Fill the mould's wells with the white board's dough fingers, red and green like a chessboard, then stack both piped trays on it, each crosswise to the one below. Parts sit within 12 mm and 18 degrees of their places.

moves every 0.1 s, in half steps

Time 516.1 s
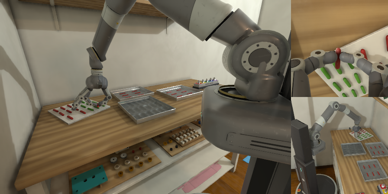C519 R431572428487599494410486458004t500483658i530616664m500510660r470616664e497449375

R612500552497494507500
R611500549497494507500
R609506549495494507500
R601514546495494505500
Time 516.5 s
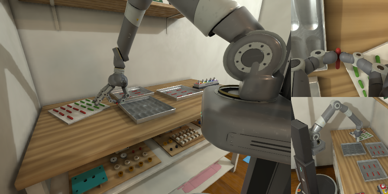C519 R455573439481598491414479454004t500483658i530615665m500510660r470615665e511440385

R580522538495496503500
R558526527497498504500
R532526514
R515524507
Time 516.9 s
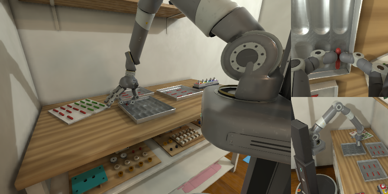C519 R466578444479597489415476453004t500483658i530615665m500510660r470615665e517440393

R504518501
R498510500
hold
hold
